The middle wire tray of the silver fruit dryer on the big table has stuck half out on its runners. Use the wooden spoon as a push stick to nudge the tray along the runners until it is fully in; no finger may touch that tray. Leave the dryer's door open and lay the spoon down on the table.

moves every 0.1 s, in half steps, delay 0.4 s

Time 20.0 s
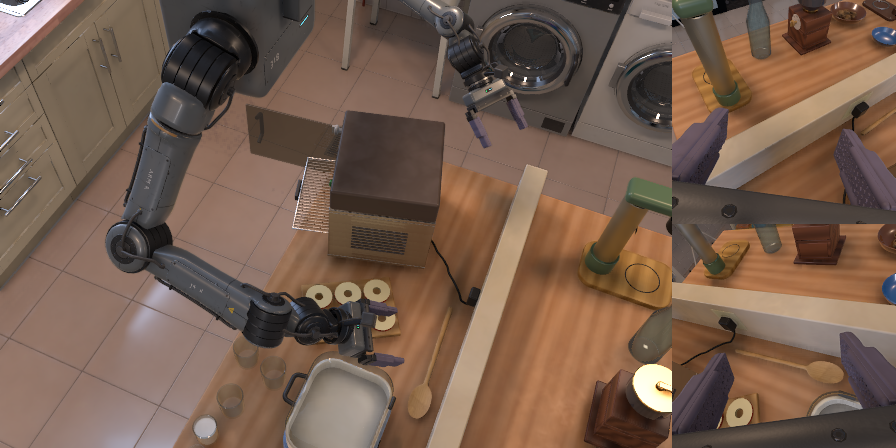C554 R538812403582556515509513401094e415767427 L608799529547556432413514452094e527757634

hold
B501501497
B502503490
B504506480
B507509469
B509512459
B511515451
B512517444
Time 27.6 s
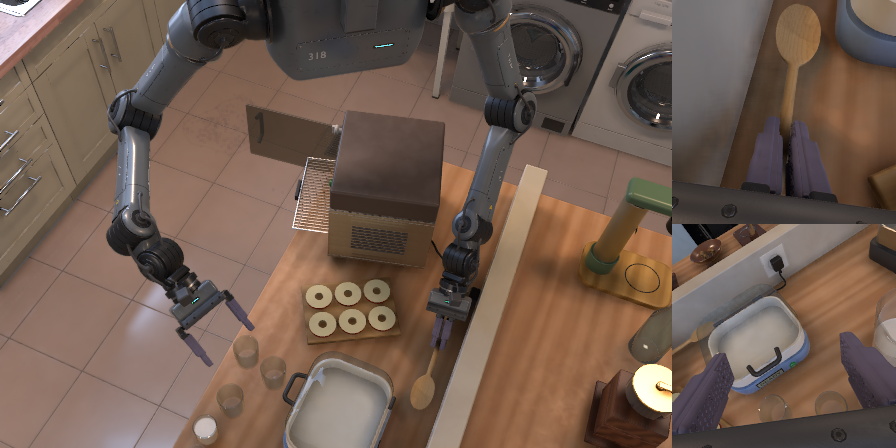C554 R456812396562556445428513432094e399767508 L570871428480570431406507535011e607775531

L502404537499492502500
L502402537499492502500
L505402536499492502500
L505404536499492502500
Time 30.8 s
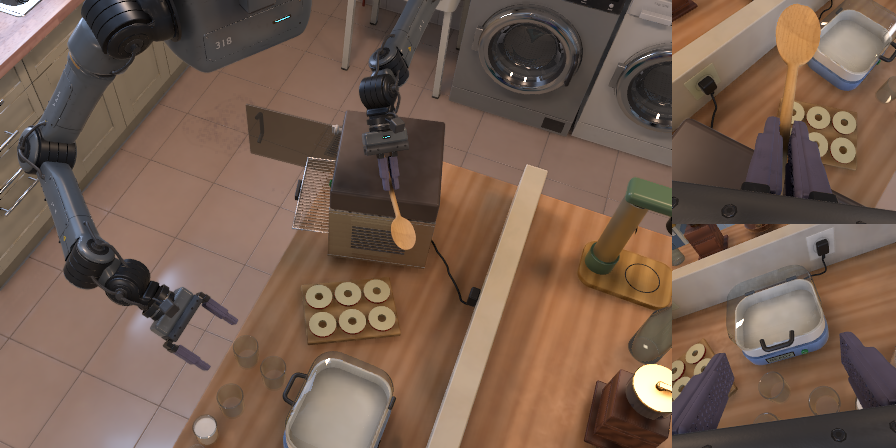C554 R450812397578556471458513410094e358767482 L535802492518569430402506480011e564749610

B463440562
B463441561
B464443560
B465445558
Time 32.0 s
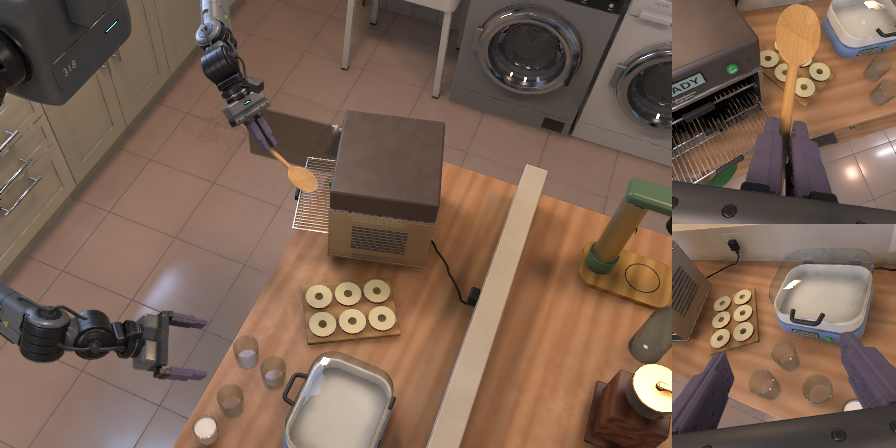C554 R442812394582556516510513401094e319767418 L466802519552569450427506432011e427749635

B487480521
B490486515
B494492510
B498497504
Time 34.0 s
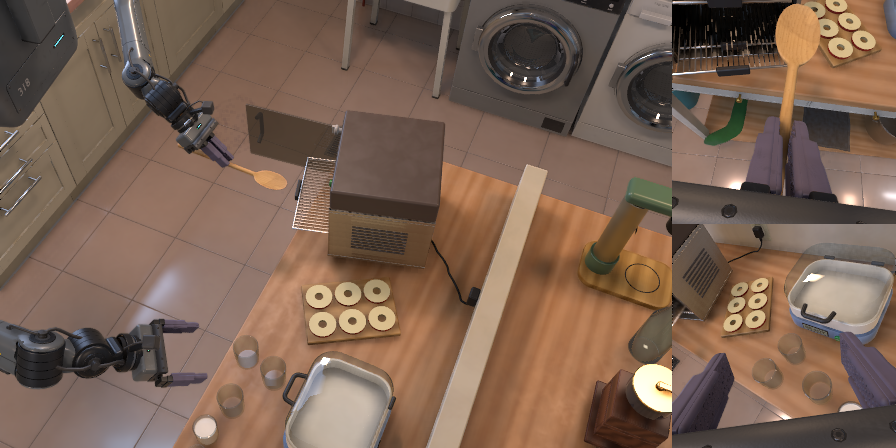C554 R441812393578556528525513404094e315767396 L440831531567569473460503408011e372759621

L492574527499480502500
L508554519499486502500
L527530508500492500500
L537510498
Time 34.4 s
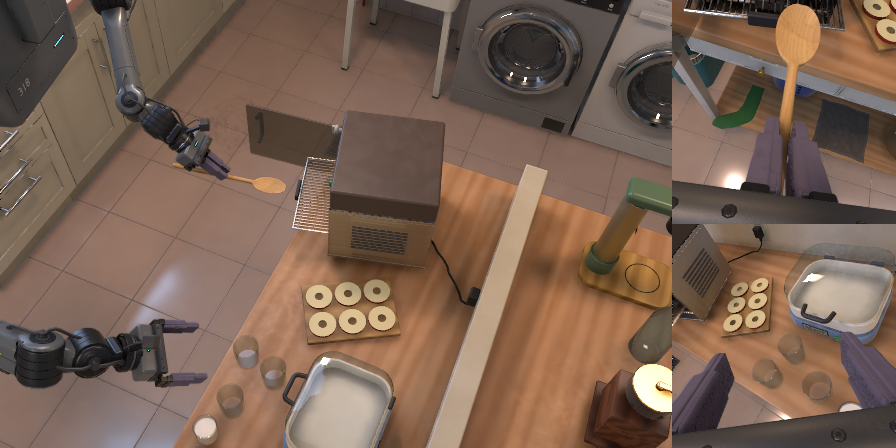C554 R441812393578556528525513404094e315767396 L435855540571569486480500402011e363768611

L534500495
L528498496
L528500496
L536498495
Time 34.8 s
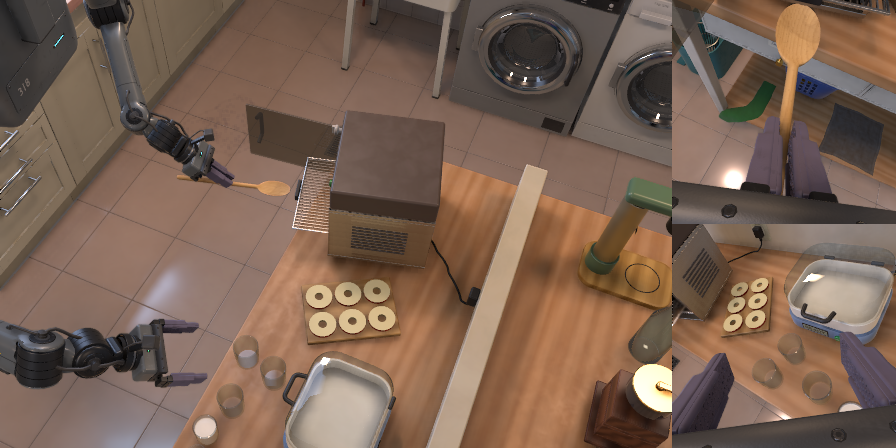C554 R441812393578556528525513404094e315767396 L439863542572569491487500401011e364771606

L542498494
L546500495
L548500494
L548498494
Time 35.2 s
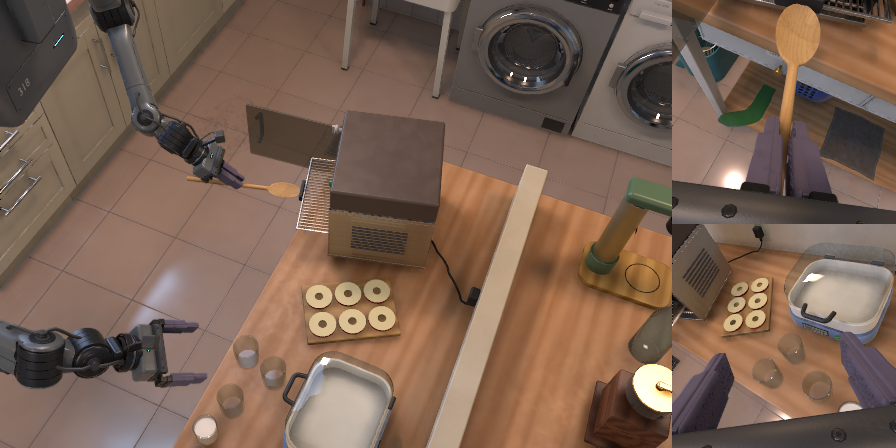C554 R441812393578556528525513404094e315767396 L446862541571569491487500401011e368772604

L548498494
L546500492
L539500495
L531498496
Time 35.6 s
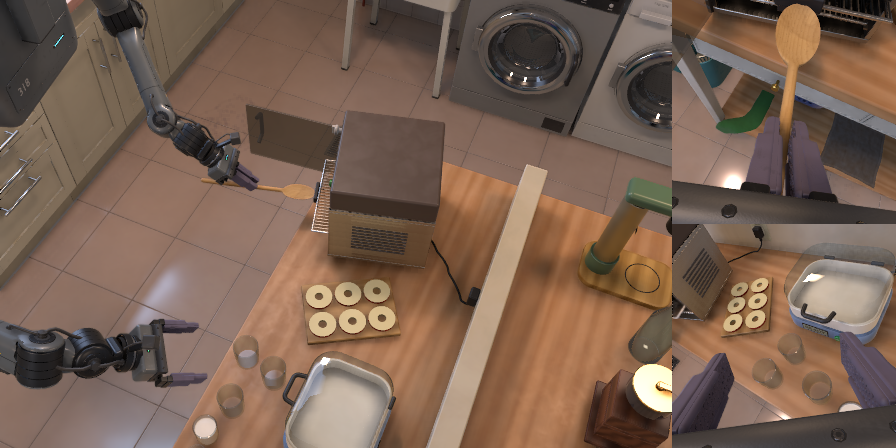C554 R441812393578556528525513404094e315767396 L457862540571569491487500401011e373774602

L522500497
L517500498
L511500498
L510500500
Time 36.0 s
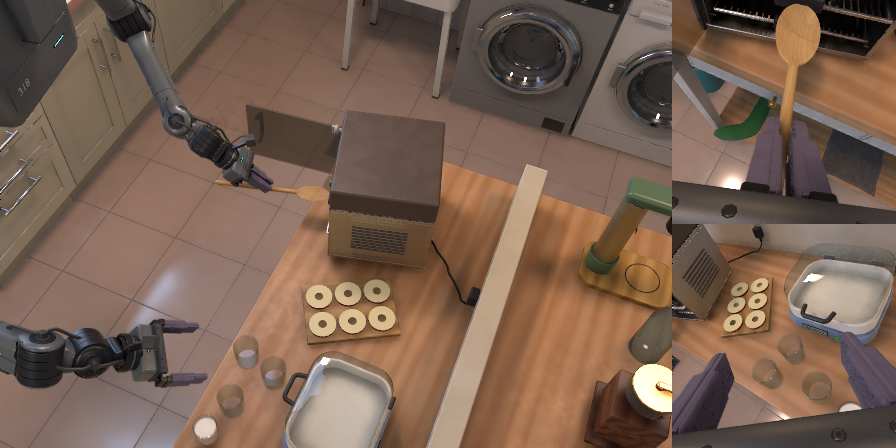C554 R441812393578556528525513404094e315767396 L465862539571569491487500401011e378775599

L507500500
L508498499
L508498499
L510498497
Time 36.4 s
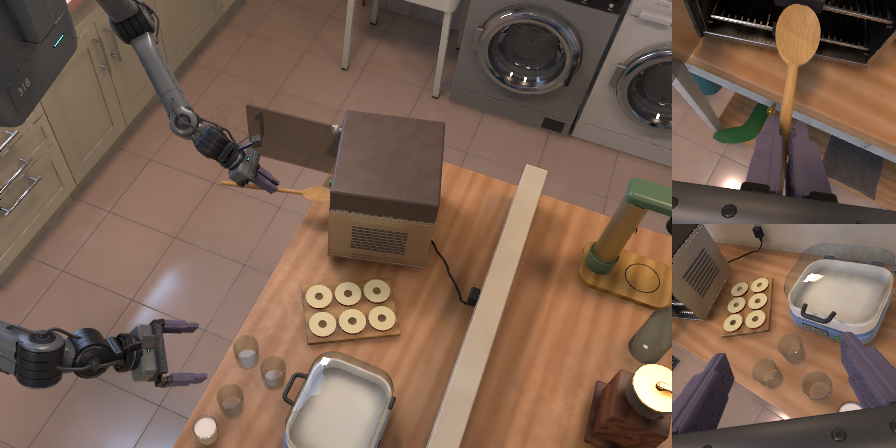C554 R441812393578556528525513404094e315767396 L468862538571569490487500401011e379775598

hold
L511498498
hold
hold
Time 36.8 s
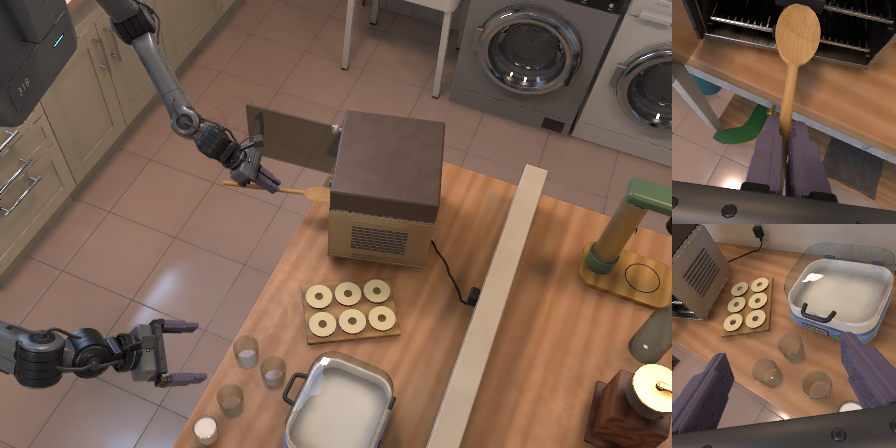C554 R440812393578556528525513404094e315767396 L469863538571570491487500401011e380775598

L497498500
L483498502500496500500
L462500501500488500500
L447500497500480500500e460514480
L453500492500474500500
L463500492500468500500
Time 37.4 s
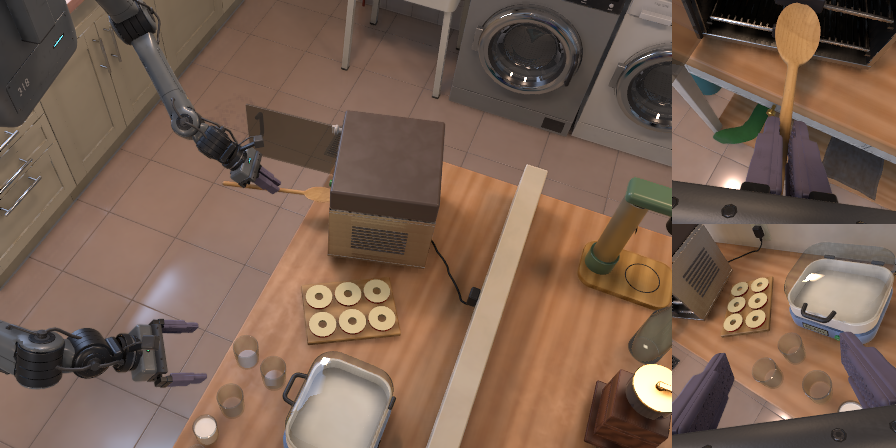C554 R441812393578556528525513404094e315767396 L468862538571569491487500401011e379775598

L472500491501468498500
L474500491501472498500
L480500493500480500500
L488500496500488500500
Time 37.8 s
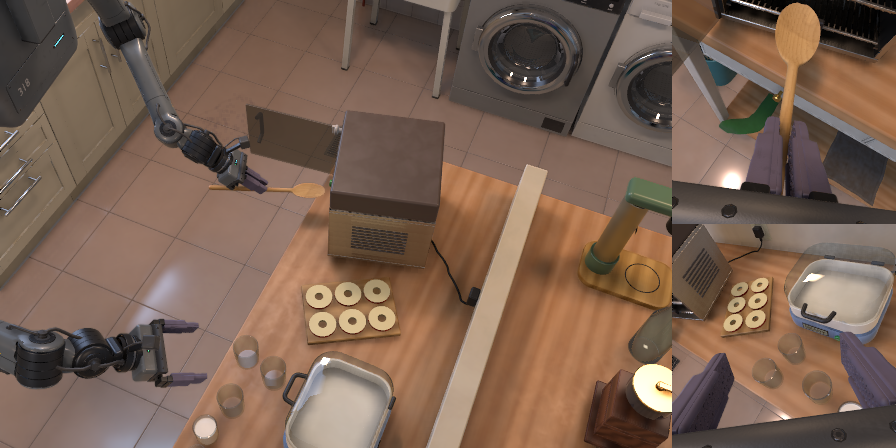C554 R441812393578556528525513404094e315767396 L458862537572570502503500400011e371779591

L494500501500494500500
hold
hold
hold
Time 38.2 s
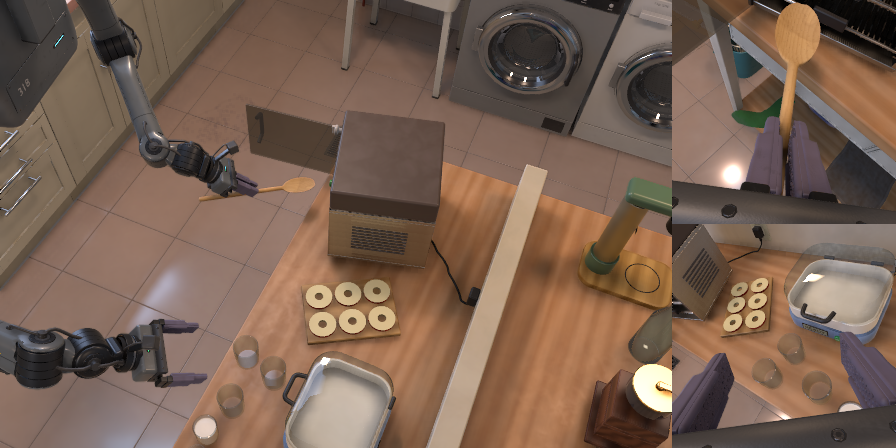C554 R441812393578556528525513404094e315767396 L453862536570569516522500402011e369782583

hold
B501497503
B504490508
B506483515
B509476521
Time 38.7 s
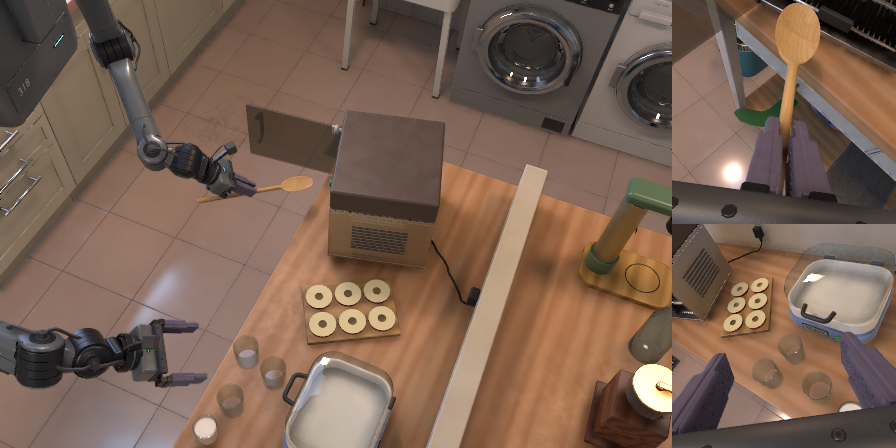C554 R441812393578556528525513404094e315767396 L453862536570570517523500403011e369782583

B511470526
B514463531
B516458536
B518453541
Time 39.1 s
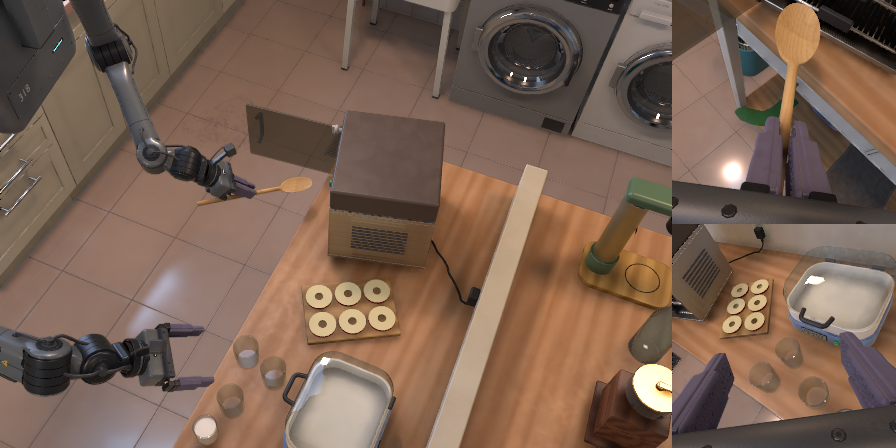C554 R445812391577556530528513405094e318767391 L452862534569570519526500404011e367782579

B520449545
B522445548
B523441551
B525438554
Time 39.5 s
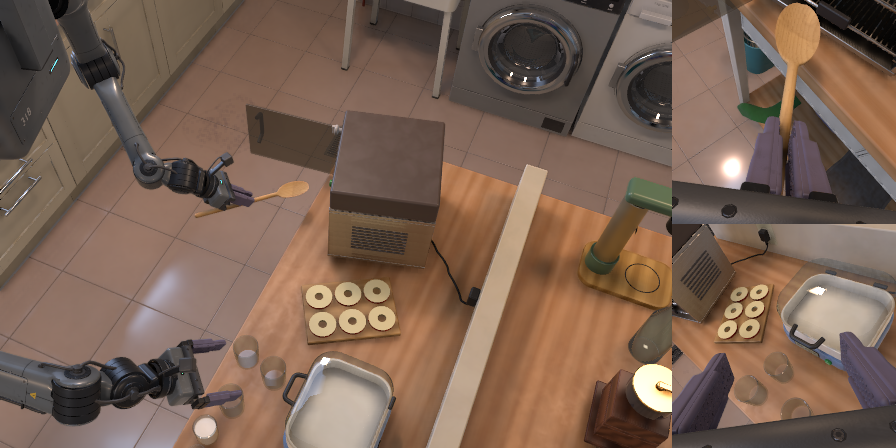C554 R461812382573556539539513409094e336767366 L451862525567570527538500407011e361782559

B526437555
B526436556
B526435557
B526435557
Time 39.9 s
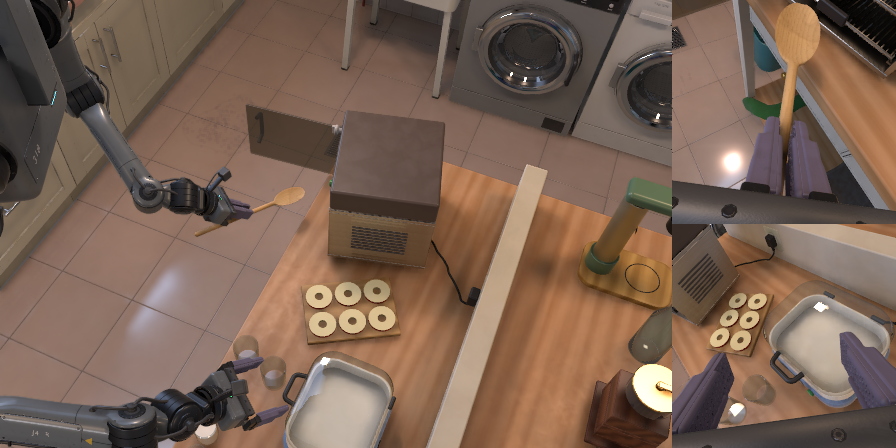C554 R483812375566556550553513416094e363767339 L451862514562570537552500414011e357782534

B526436556
B525439554
B524441552
B523443550
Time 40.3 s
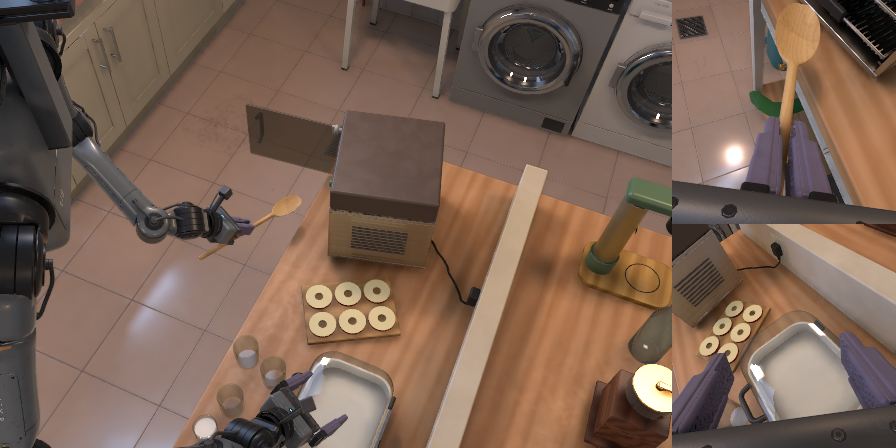C554 R509812370556556561567513427094e397767314 L453862502554570547566500425011e357782504

B521447546
B519451542
B517456538
B515461534
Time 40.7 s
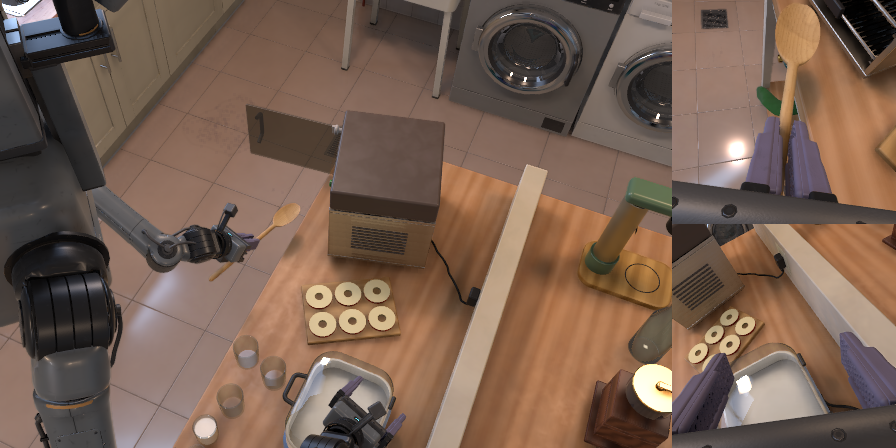C554 R534812370545556569578513439094e432767297 L457862491546570555577500437011e362782478

B512467529
B509474523
B507481517
B505487511
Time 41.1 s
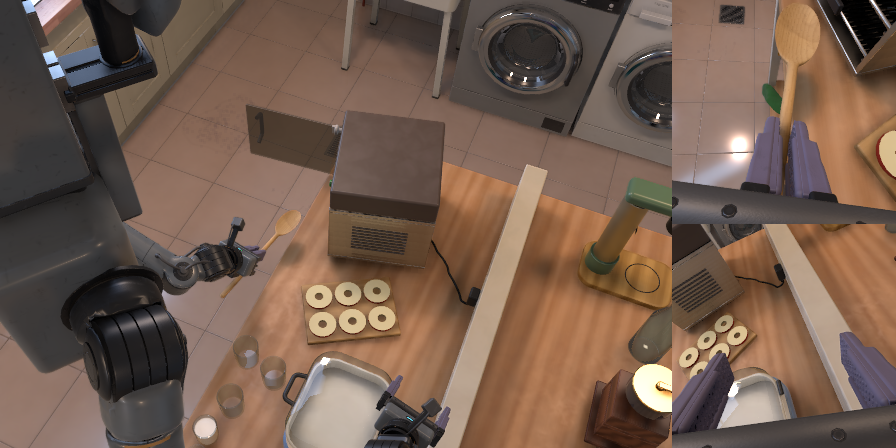C554 R552812373537556574585513449094e460767288 L461862484539570561584500446011e368782459

B502494505
hold
hold
hold
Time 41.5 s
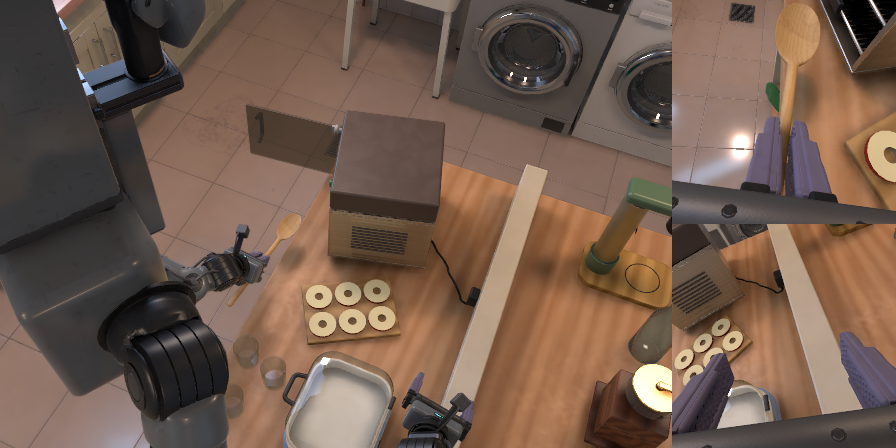C554 R560812375533556576588513454094e473767285 L463862481535569563587500451011e372782451

hold
hold
L509510494502500501500
L521524489502500504500
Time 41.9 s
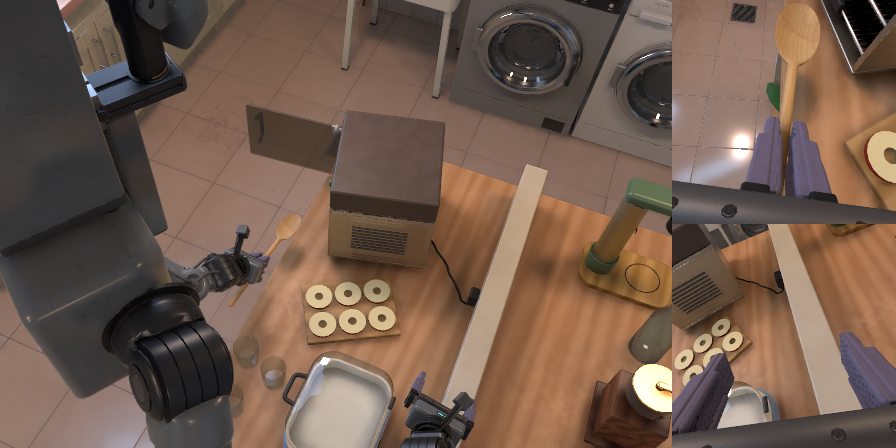C554 R560812375532556576588513454094e473767285 L463862481535570563587500451011e372782451

L540540477504500505500
L550552470504500508500
L542554464502500507500
L526548469502500504500
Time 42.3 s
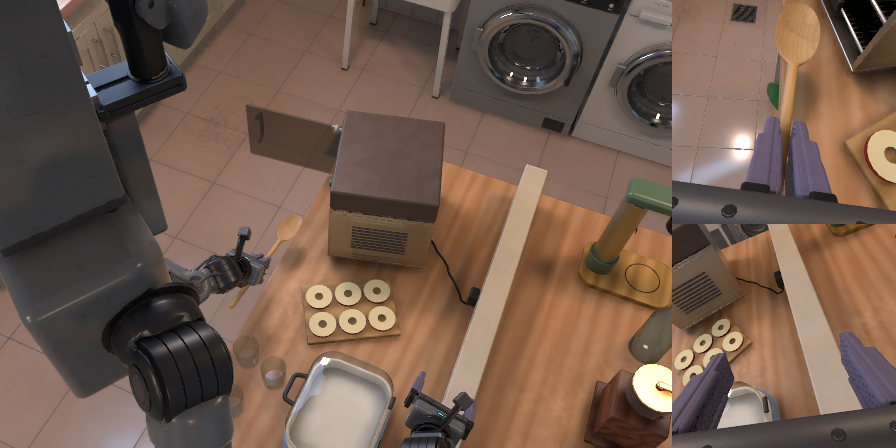C554 R560812375532556576588513454094e473767285 L465864480534569563587501451011e373782450

L508544483
L502538494
L500528500
L500520500
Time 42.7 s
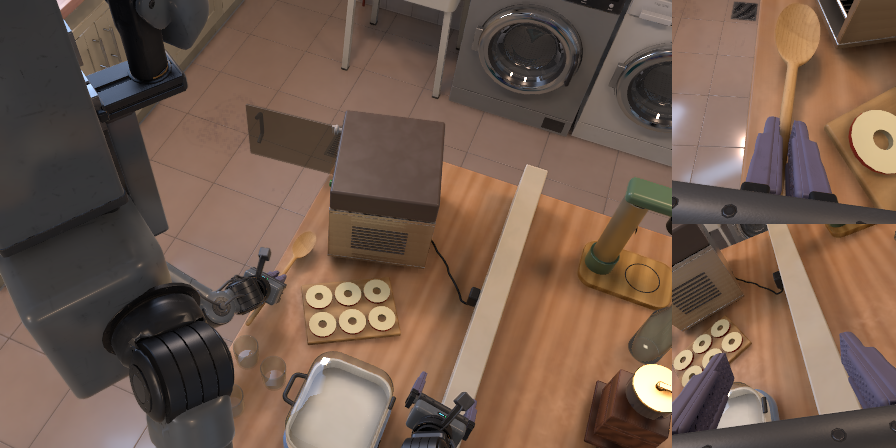C554 R560812375533556576588513454094e473767285 L474875474531569565587506452011e389784442

hold
L500502500
hold
hold
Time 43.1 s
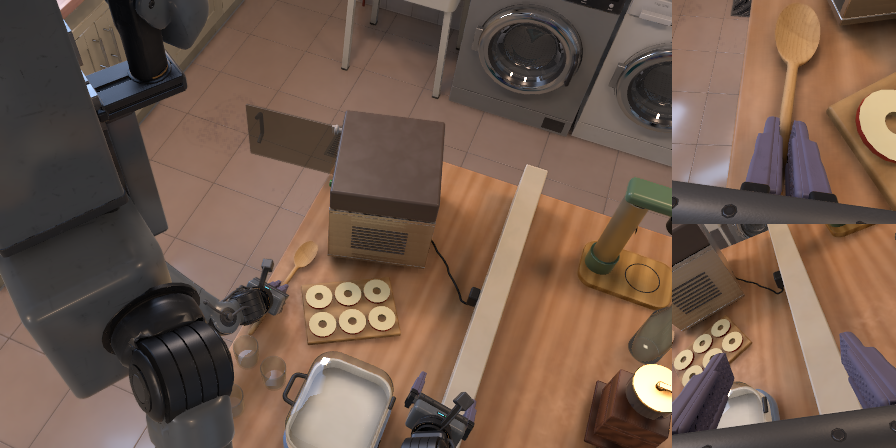C554 R560812375532556576588513454094e473767285 L474883472531569565587507452011e399784437

L500500500
hold
hold
hold
L500500500500500500525
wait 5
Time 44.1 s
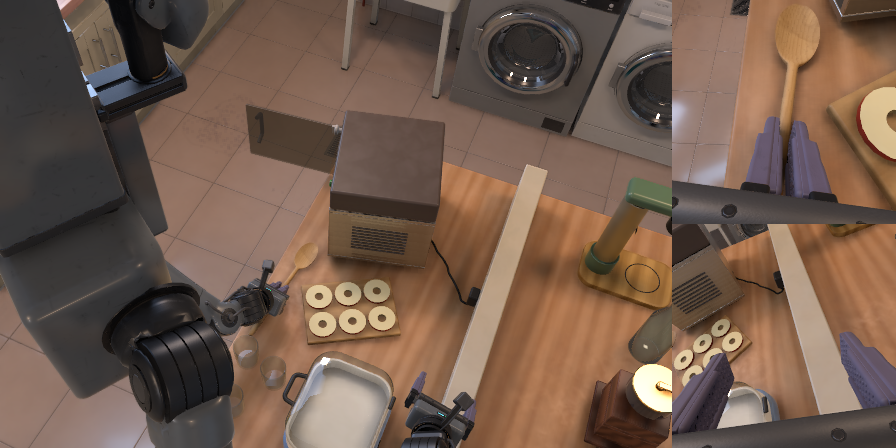C554 R560812375532556576588513454094e473767285 L475883472531569565587507452011e399784437

L498496499
L496488495
L493474490
L489454482
